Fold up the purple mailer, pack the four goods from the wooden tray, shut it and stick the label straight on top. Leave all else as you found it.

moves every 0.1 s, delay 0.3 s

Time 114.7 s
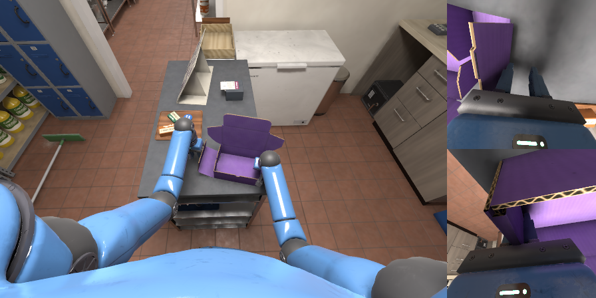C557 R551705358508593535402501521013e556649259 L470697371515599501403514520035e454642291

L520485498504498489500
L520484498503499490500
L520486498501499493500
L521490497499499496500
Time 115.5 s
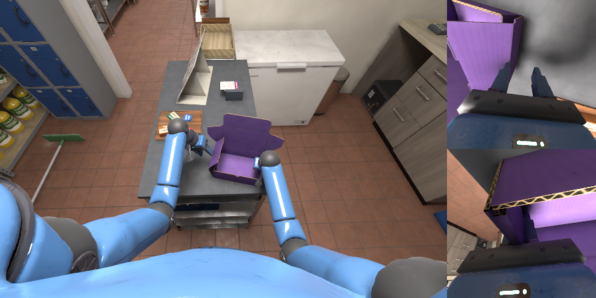C557 R550705358508593535402501521013e555649259 L486685367540591510409537519045e454645284

L520507498501501502500
L517509498501500506500
L511511499501500508500
L505511501501500509500
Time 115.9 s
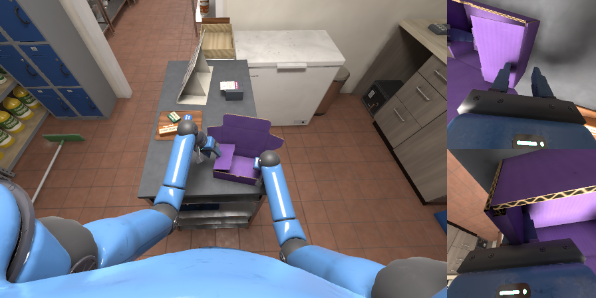C557 R550705358508593535402501521013e555649259 L495686366539591510409537519045e457645283

L501511501502500509500
L500510502502500508500
L500507502501500505500
L501503502500500502500
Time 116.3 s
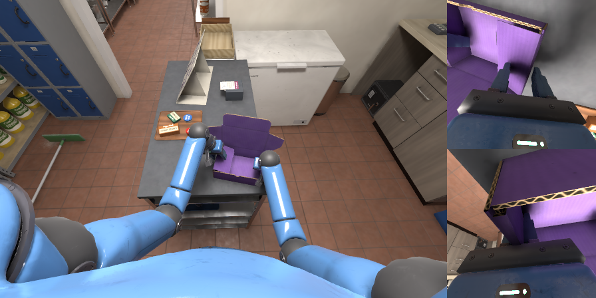C557 R550705358508593535402500521013e555649259 L498690365528595512405526520046e460645282

hold
L500502502
hold
hold
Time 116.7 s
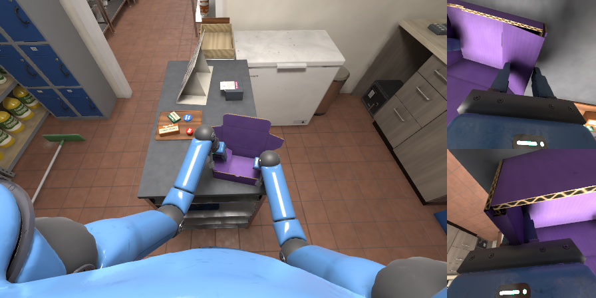C557 R550705358508593535402500521013e555649259 L499692365523597513404520520045e460645282

L500506502501500504500
L499509502501500508500
L499510502501500509500
L499511503503500509496
L497513508509500507500
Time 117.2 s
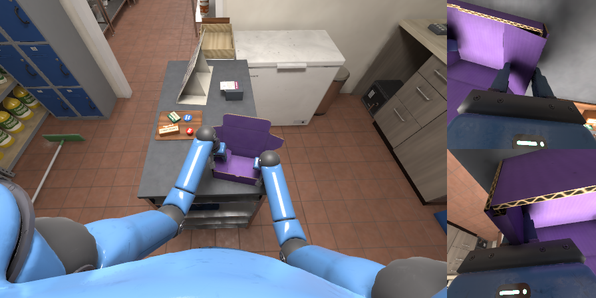C557 R550705358508593535402501521013e555649259 L498694365517597514403514520046e461645282

L495516512515499504496
L493518512515499501496
L494519510511500500500
L495514507
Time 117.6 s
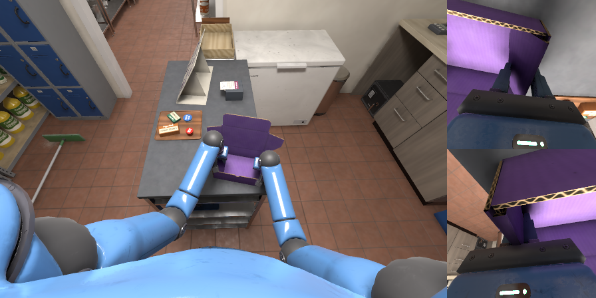C557 R550705358508593535402500521013e555649259 L497699367507596527402502520042e461646278

L497507504502500500496
hold
L498503503500500500496
hold
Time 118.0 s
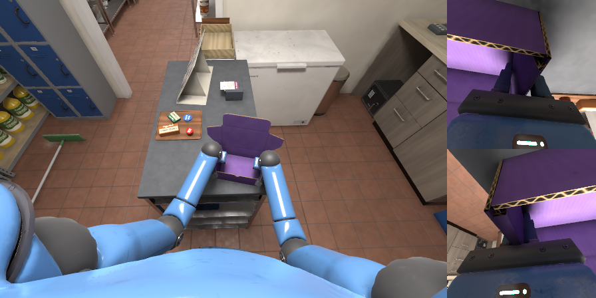C557 R550705358508593535402500521013e555649259 L496703369508593537402501521036e460648275

L498502503500500501496
hold
L498502503500500500496
hold
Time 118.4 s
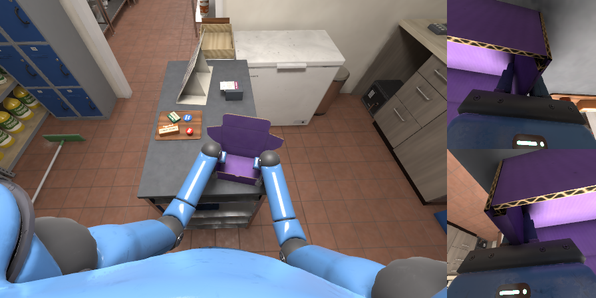C557 R550705358508593535402500521013e555649259 L496703369508593536402500521031e460647275

L497502503500500501496
hold
L498502503500500500496
hold
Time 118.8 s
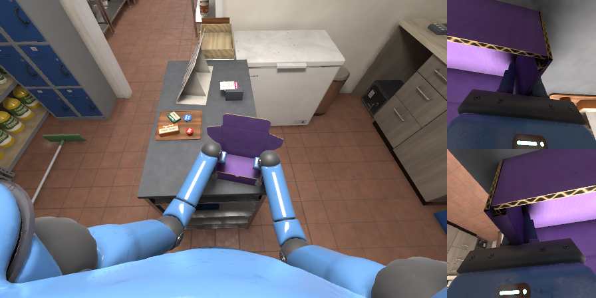C557 R550705358508593535402500521013e555649259 L496703369508593536402500521025e460647275

L497502503500500500496
hold
L497502503501500501496
hold
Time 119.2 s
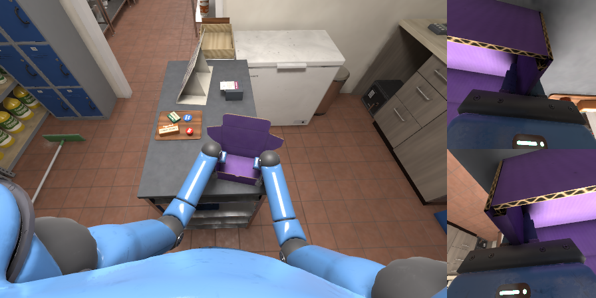C557 R550705358508593535402500521013e555649259 L496703369509593536402501521020e460647275

L497502503500500500496
hold
L497501503500499500496
hold
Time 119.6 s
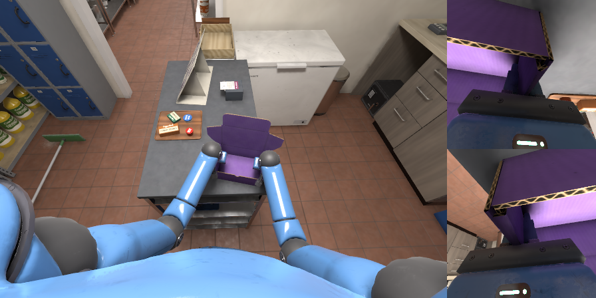C557 R550705358508593535402500521013e555649259 L496703369508593536402501521016e460647275

L498501502500500500496
L498501502500500500505
hold
hold
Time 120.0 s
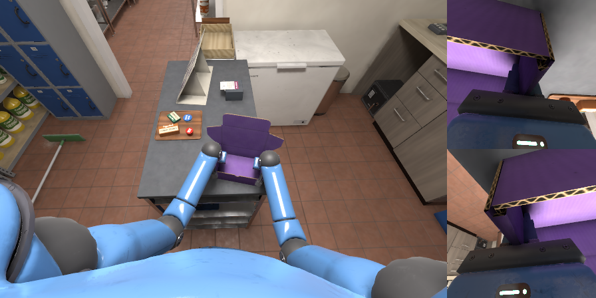C557 R550705358508593535402500521013e555649259 L496703369508593536402500520015e460647275

hold
hold
hold
L498503503500500500490
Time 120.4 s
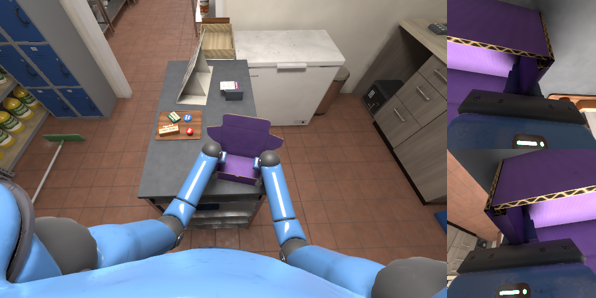C557 R550705358508593535402500521013e555649259 L496703369508593536402500520014e460647275

L498504503
hold
hold
L499504503500500500493
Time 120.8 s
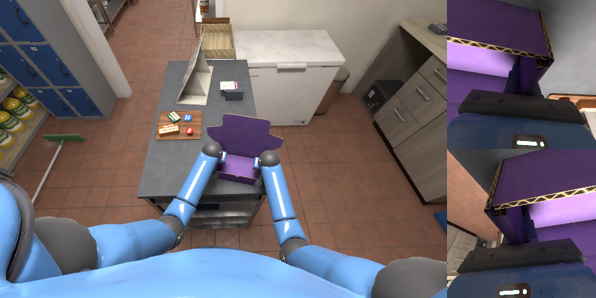C557 R550705359508593535402500521013e555649260 L496703369507593536402500520014e460647276

L499504502500500500494
L499504502500500499494
hold
hold
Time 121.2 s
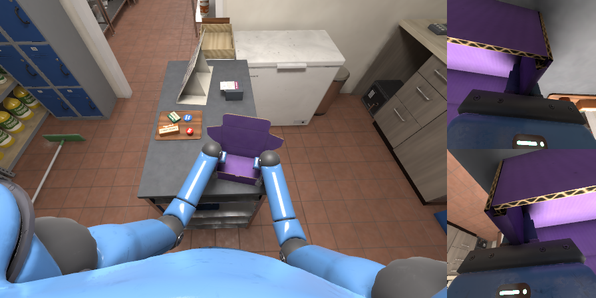C557 R550705358508593535402500521013e555649259 L496703369507593536402500521013e460647275

hold
hold
L499506503500500500508
L498509503
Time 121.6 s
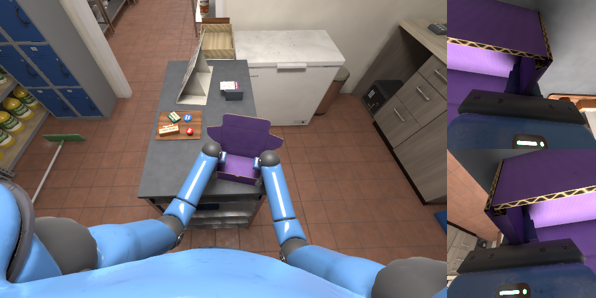C557 R550705358508593535402500521013e555649259 L496703369507593536402500521013e460647275

L498513503
L498517502
L498520502500500499508
L498521502
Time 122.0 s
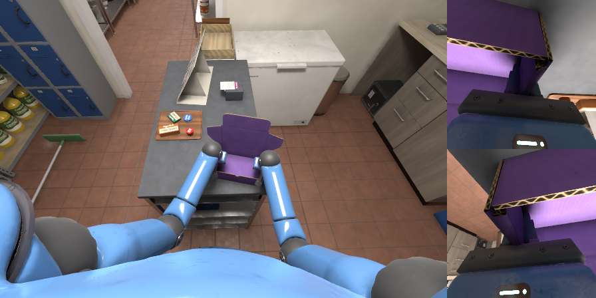C557 R550705359508593535402500521013e555649260 L496704370507593536402500521014e460647276

L500519503
hold
hold
L498518503
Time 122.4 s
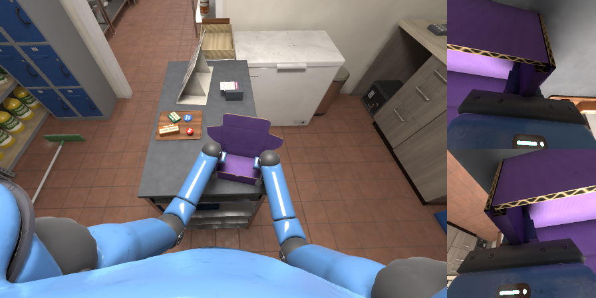C557 R550705359508593535402500521013e555649261 L496705370508593535402500520014e460647277

L496518504
L496518504
hold
L498518504
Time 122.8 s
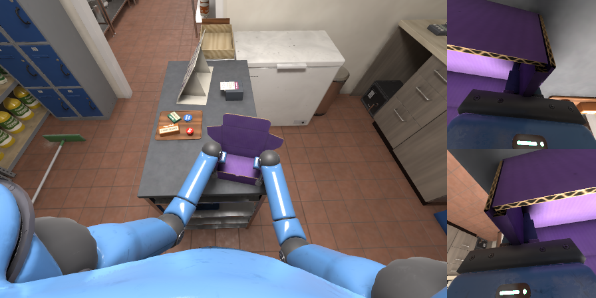C557 R550705359507593535402500521013e555649261 L496705370508593535402500520014e460647277

hold
hold
R500506501 L498509503502500500490
R500501501 L498501503
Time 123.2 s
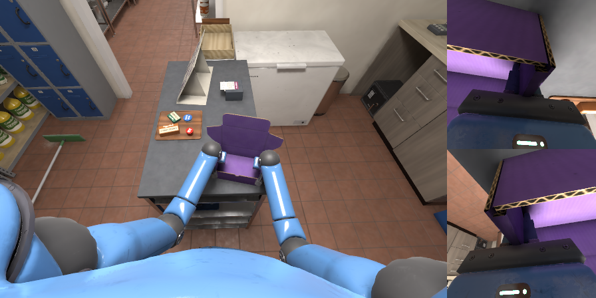C557 R550705359508593535402500521013e555649261 L496705370507593535402500520014e460647277

R500494501 L498494504
R501487500 L498487502
R502480495501498500500 L499479494501498500500
R505476492500497500500 L502476488500497500500
